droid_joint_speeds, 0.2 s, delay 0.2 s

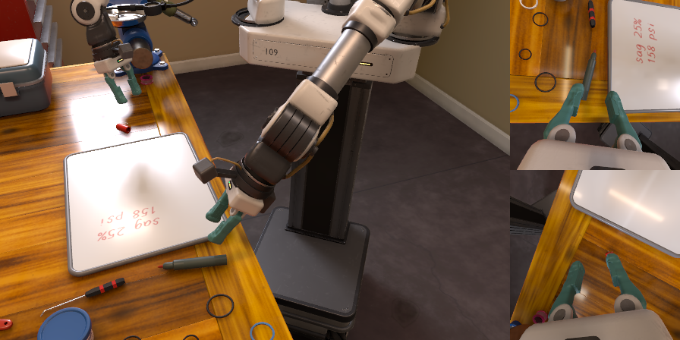R joints 61 35 11 112 12 47 -140, 314 -413 94, 6 34 -94, 99 -17 0, 33. L joints -3 68 22 62 14 30 -65, 628 -57 78, 28 -50 -82, -88 -47 -1, 33. Torso joints 769. Camera 1058 158 556, -75 -26 -61, -33 95 0

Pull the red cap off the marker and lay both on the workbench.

[0.00, 0.00, 0.00, 0.00, 0.00, 0.00, 0.00, 0.55, 0.00, -0.01, 0.00, 0.02, 0.00, -0.01, 0.00, 0.55, 0.000]
